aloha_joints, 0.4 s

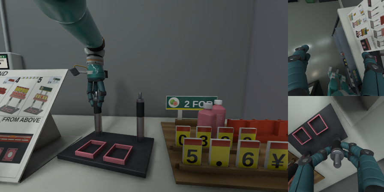R joints 119 -11 112 70 84 94 143, 577 -210 157, 0 0 -100, 100 6 0, 21, tips 0 -19 145, 12 19 147, -12 19 147. L joints 110 102 -54 122 -75 95 -19, 390 323 376, 50 1 -86, 30 -94 17, 126, tips 0 75 145, 12 -74 147, -12 -74 147. Torso joints 471. Base. Head -46 6. Camera 172 -66 226, 69 -71 -11, -72 -70 0
[1.912, 1.788, -0.935, 2.137, -1.302, 1.654, -0.340, 1.00, 0.000, 0.075, 0.145, 0.012, -0.074, 0.147, -0.012, -0.074, 0.147, 2.082, -0.199, 1.953, 1.219, 1.473, 1.638, 2.492, 0.17, 0.000, -0.019, 0.145, 0.012, 0.019, 0.147, -0.012, 0.019, 0.147, 0.471, 0.000, 0.000, 0.000, -0.798, 0.106]

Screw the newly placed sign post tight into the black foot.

[1.913, 1.788, -0.935, 2.137, -1.302, 1.655, -0.340, 1.00, 0.000, 0.075, 0.145, 0.012, -0.074, 0.147, -0.012, -0.074, 0.147, 2.083, -0.199, 1.956, 1.216, 1.469, 1.637, 1.993, 0.23, 0.000, -0.023, 0.145, 0.012, 0.023, 0.147, -0.012, 0.023, 0.147, 0.471, 0.000, 0.000, 0.000, -0.796, 0.106]
